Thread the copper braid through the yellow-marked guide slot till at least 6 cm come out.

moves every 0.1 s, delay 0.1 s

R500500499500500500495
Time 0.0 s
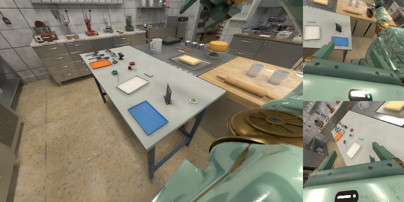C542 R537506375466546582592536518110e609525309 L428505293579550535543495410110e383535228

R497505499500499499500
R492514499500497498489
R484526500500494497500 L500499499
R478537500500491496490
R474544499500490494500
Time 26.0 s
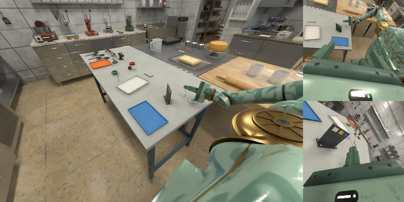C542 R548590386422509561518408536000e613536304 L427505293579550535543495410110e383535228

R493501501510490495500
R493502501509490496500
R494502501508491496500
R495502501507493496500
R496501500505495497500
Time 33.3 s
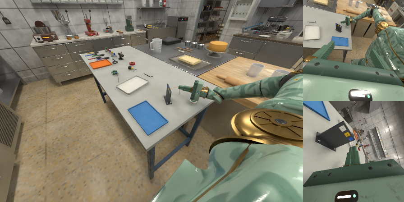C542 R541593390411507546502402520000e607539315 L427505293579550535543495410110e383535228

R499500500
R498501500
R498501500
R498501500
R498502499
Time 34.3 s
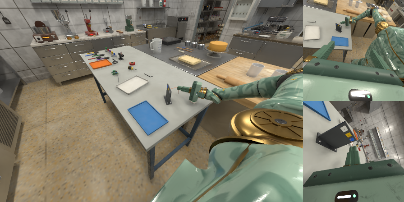C542 R540594390411507546503402520000e606540316 L427505293579550535543495410110e383535228

hold
hold
hold
hold
hold
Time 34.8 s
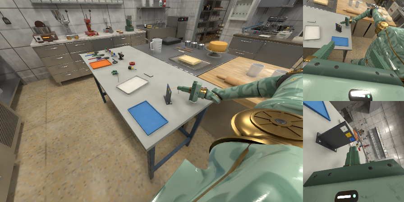C542 R540594390411507546503402520000e606540316 L427505293579550535543495410110e383535228

hold
hold
hold
hold
hold
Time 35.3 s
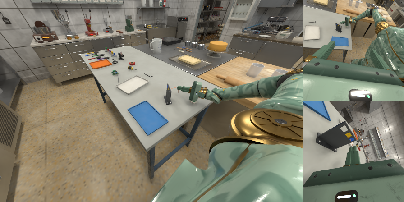C542 R540594390411507546503402520000e606540316 L427505293579550535543495410110e383535228

hold
hold
hold
hold
hold
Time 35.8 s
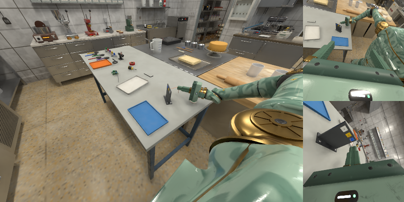C542 R540594390411507546503402520000e606540316 L427505293579550535543495410110e383535228

hold
hold
hold
hold
hold
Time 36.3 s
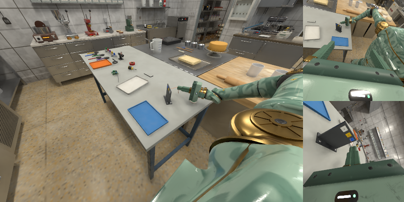C542 R540594390411507546503402520000e606540316 L427505293579550535543495410110e383535228

hold
hold
hold
hold
hold
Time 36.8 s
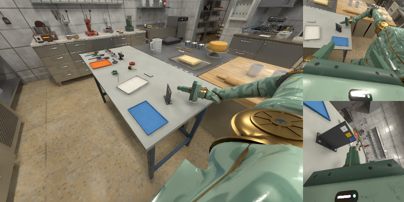C542 R540594390411507546503402520000e606540316 L427505293579550535543495410110e383535228

hold
hold
hold
hold
hold
hold
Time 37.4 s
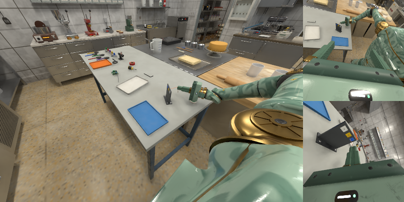C542 R540594390411507546503402520000e606540316 L427505293579550535543495410110e383535228

hold
hold
hold
hold
hold
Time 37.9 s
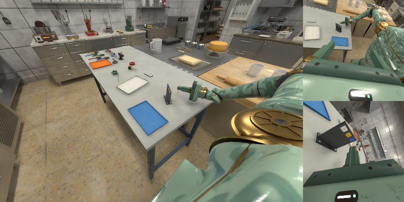C542 R540594390411507546503402520000e606540316 L427505293579550535543495410110e383535228

hold
hold
hold
hold
hold
hold
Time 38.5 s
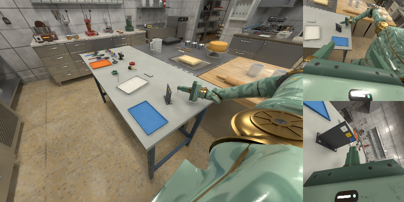C542 R540594390411507546503402520000e606540316 L427505293579550535543495410110e383535228

hold
hold
hold
hold
hold
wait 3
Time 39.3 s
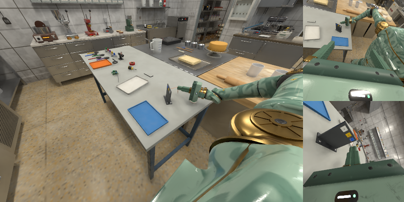C542 R540594390411507546503402520000e606540316 L427505293579550535543495410110e383535228

hold
hold
hold
hold
hold
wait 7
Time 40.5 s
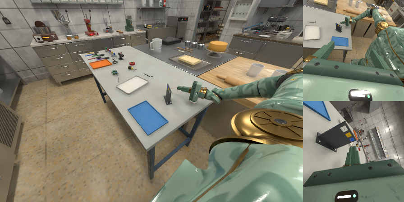C542 R540594390411507546503402520000e606540316 L427505293579550535543495410110e383535228

hold
hold
hold
hold
hold
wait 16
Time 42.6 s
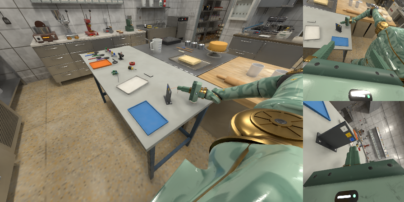C542 R540594390411507546503402520000e606540316 L427505293579550535543495410110e383535228

hold
hold
hold
hold
hold
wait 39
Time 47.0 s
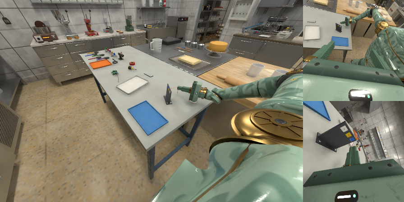C542 R540594390411507546503402520000e606540316 L427505293579550535543495410110e383535228

hold
hold
hold
hold
hold
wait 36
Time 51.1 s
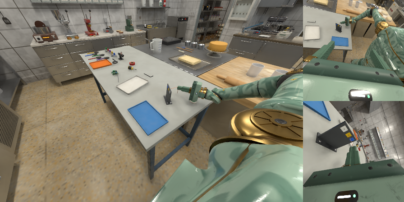C542 R540594390411507546503402520000e606540316 L427505293579550535543495410110e383535228

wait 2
R494501498500501500500
R489502496500502499500
R485502494500503499500
R485501494500504498500
R485501494500504498500
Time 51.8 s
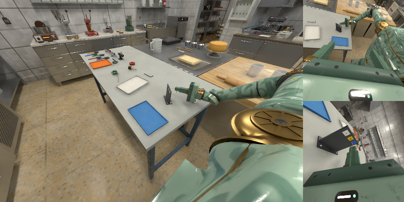C542 R534595388413508549502402520000e606540316 L427505293579550535543495410110e383535228

R486501495500503499500e502503499
R488501495500502499500e502504498
R491501496500502499500
hold
R498500499
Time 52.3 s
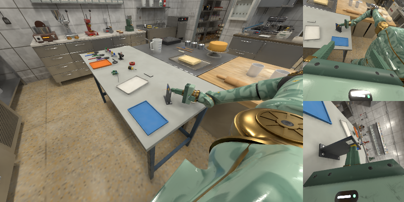C542 R529596387416510553501402519000e607541315 L427505293579550535543495410110e383535228

hold
hold
hold
hold
hold
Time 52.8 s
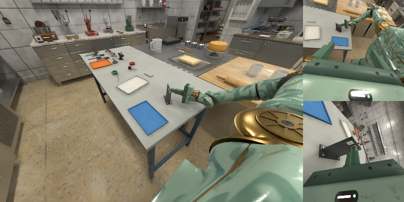C542 R529596387416510553501402519000e607541315 L427505293579550535543495410110e383535228

hold
hold
hold
hold
hold
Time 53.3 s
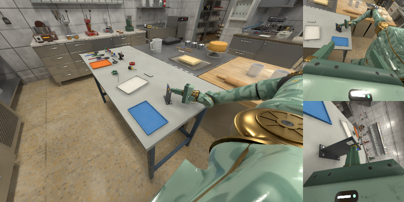C542 R529596387416510553501402519000e607541315 L427505293579550535543495410110e383535228

hold
hold
hold
hold
hold
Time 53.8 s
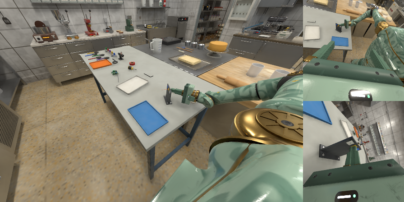C542 R529596387416510553501402519000e607541315 L427505293579550535543495410110e383535228

hold
hold
hold
hold
hold
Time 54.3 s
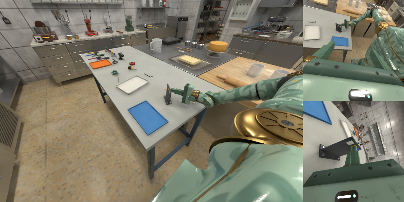C542 R529596387416510553501402519000e607541315 L427505293579550535543495410110e383535228

hold
hold
hold
hold
hold
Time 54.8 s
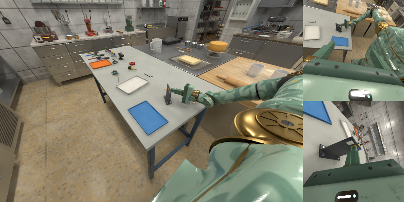C542 R529596387416510553501402519000e607541315 L427505293579550535543495410110e383535228

hold
hold
hold
hold
hold
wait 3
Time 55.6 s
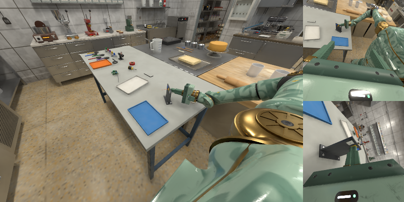C542 R529596387416510553501402519000e607541315 L427505293579550535543495410110e383535228

hold
hold
hold
hold
hold
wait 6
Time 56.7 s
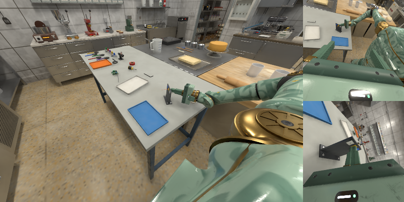C542 R529596387416510553501402519000e607541315 L427505293579550535543495410110e383535228

hold
hold
hold
hold
hold
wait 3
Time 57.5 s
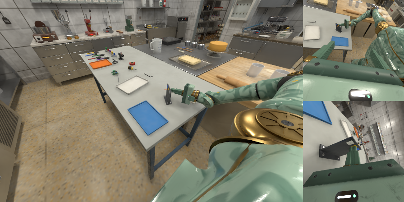C542 R529596387416510553501402519000e607541315 L427505293579550535543495410110e383535228

hold
hold
hold
hold
hold
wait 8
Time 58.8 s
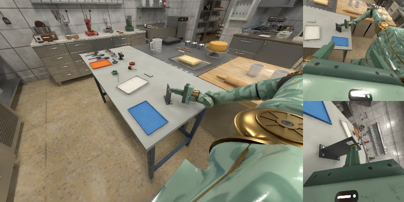C542 R529596387416510553501402519000e607541315 L427505293579550535543495410110e383535228

hold
hold
hold
hold
hold
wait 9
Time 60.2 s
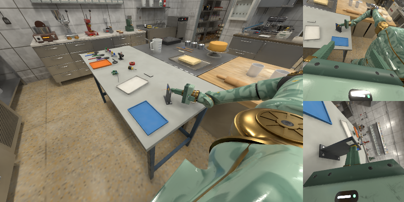C542 R529596387416510553501402519000e607541315 L427505293579550535543495410110e383535228

hold
hold
hold
hold
hold
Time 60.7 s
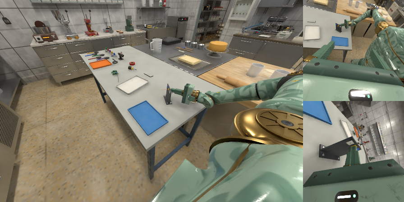C542 R529596387416510553501402519000e607541315 L427505293579550535543495410110e383535228

hold
hold
hold
hold
hold
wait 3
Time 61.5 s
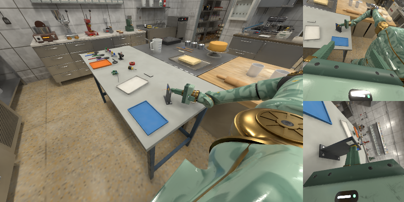C542 R529596387416510553501402519000e607541315 L427505293579550535543495410110e383535228

hold
hold
hold
hold
hold
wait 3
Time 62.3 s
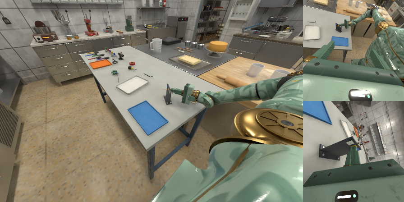C542 R529596387416510553501402519000e607541315 L427505293579550535543495410110e383535228

R500499499500500500516
hold
hold
hold
hold
R502499497498501500500
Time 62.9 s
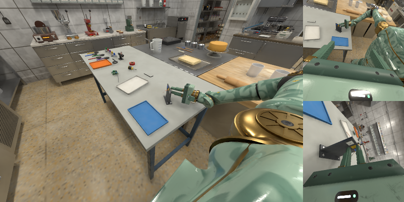C542 R529596387416510553501402520016e607541315 L427505293579550535543495410110e383535228

R506498493494503500500
R507496492490507500500
R505494493488510499500
R502492495487512498500
R501492497486513497503
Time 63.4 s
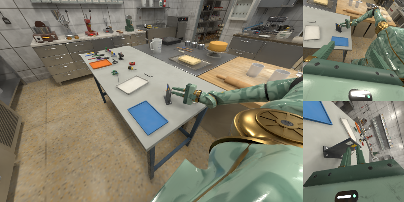C542 R531594384423519560503406533016e612539307 L427505293579550535543495410110e383535228

R500491497487511497500
R499492497488508498500
R499493498489507498500
R499492499488508497500
R498490500486509496500
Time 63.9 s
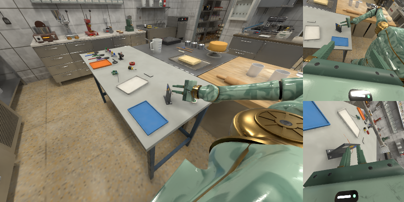C542 R531590383435536567507415553019e612530306 L427505293579550535543495410110e383535228

R498489500484509496500
R497488500483507497500
R496490501482504497500
R493494501482502498503
R490498502482500499500
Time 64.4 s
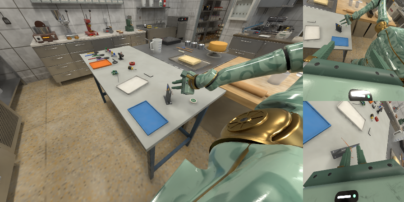C542 R530585384446559560510434574019e600506312 L428505293579550535543495410110e383535228

R489499502482497499500
R490500502482495500500
R490501502482495500500e465481516
R491502502482494501500e467489517
R490502502483493502500e472497518
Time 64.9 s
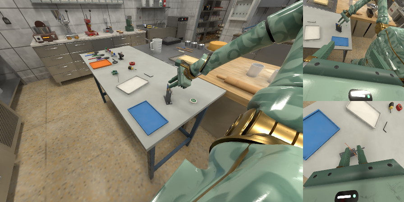C542 R524585385444576535505461592022e581494321 L428505293579550535543495410110e383535228

R491502502483493503500e478504518
R492502501483493504500e481509519
R493502501484493504500
R494502501486493503503
R495502500489494502500
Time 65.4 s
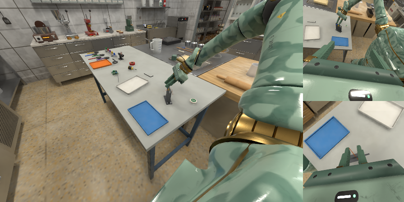C542 R520587386437578501493493599025e571499331 L427505293579550535543495410110e383535228

R497501500492495502500
hold
hold
hold
R500501498501498497497
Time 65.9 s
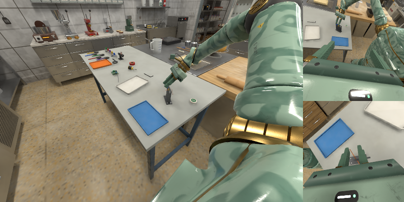C542 R519587386436577493489500599025e570502334 L428505293579550535543495410110e383534228

R500503497501495493496
R500504496502492490500
R500505496503491488500
R501505496504490486500e482492501
R502506496503490486497e485495501
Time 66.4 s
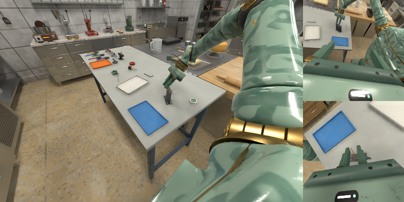C542 R519589385450586489477499597021e561498335 L428505293579550535543495410110e383534228

R502509497503492489500e489499502
R502512497502495493497e492502503
R501512498501497496500e499505503
R501509500500499498497
R501505500
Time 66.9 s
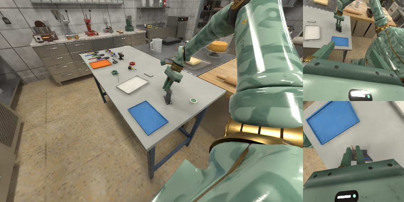C542 R519594384464593487467500594012e558500336 L427505293579550535543495410110e383535228

hold
hold
R500499499500500500497
hold
R500500500500500500497
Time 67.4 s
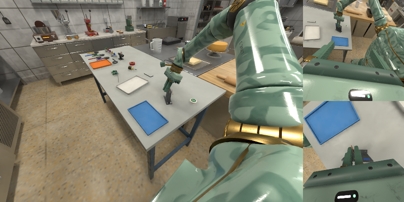C542 R520595384465593487467500594008e558500336 L428505293579550535543495410110e383535228

hold
hold
R501499499
hold
hold
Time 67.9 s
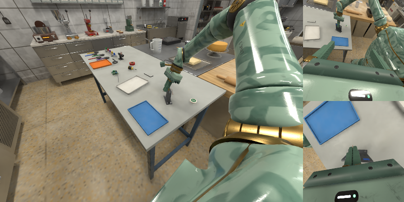C542 R520595384465593487467501594001e558500336 L427505293579550535543495410110e383535228

hold
hold
R496502499502501496500e495498500
R491504498503502491500e486494499
R488506498504503488500e477492499
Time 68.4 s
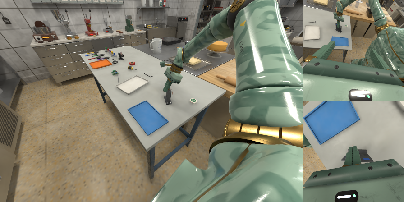C542 R519596384468594489468500595001e556499336 L428505293579550535543495410110e383535228

R489508499505503486500e472493500 L500500499
R492511499505503485500e471496500
R494512500505503486500e472499501
R497512500504503487500e479503502
R499511500504503488500e488506504
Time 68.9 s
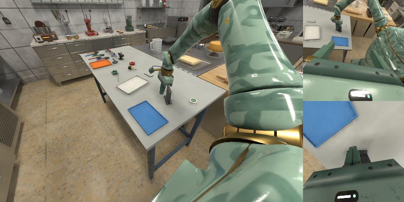C542 R514601384492600497473500596001e542498337 L428505293579550535543495410110e383535228

R501510500503502490500e493507504
R501507501503501493500e495507504
Re498504502
hold
hold
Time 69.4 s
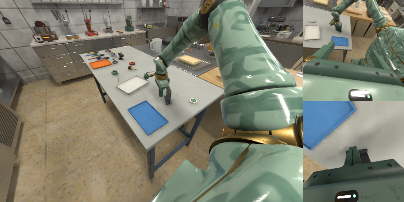C542 R514605384505600502475499597001e540500338 L427505293579550535543495410110e383535228

hold
hold
hold
hold
hold
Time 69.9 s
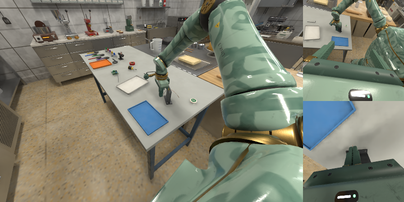C542 R514605384504600502475499597001e540500338 L428505293579550535543495410110e383535228

hold
hold
hold
hold
hold
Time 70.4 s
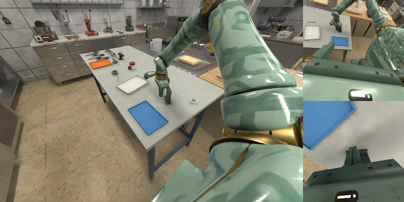C542 R514605384504600502475499597001e540500338 L428505293579550535543495410110e383535228

hold
hold
hold
hold
hold
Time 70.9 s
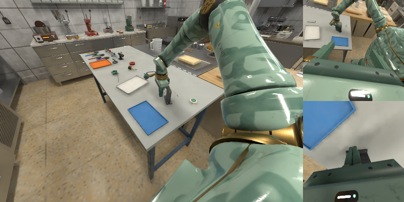C542 R514605384504600502475499597001e540500338 L428505293579550535543495410110e383535228

hold
hold
hold
hold
hold
